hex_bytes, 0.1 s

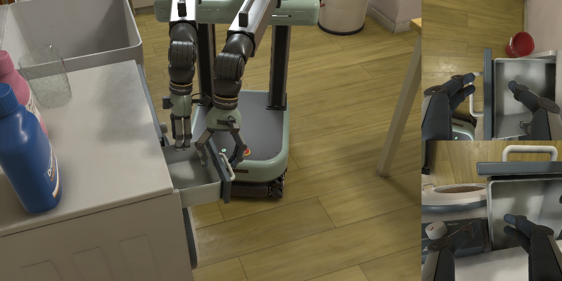R -129 775 842, -13 97 -20, 31 -15 -94, 41, tips 0 -30 145, 12 29 146, -12 29 146. L -18 771 753, -14 93 -34, -95 -23 -24, 57, tips 0 38 146, 12 -37 147, -12 -37 147. Camera 1596, -4 68 73, 100 5 0

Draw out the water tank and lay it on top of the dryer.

8037F2847800800800BED80080C8008007F48008007F48007EA7F683C8008008009DE8007F180080080E80080080E800
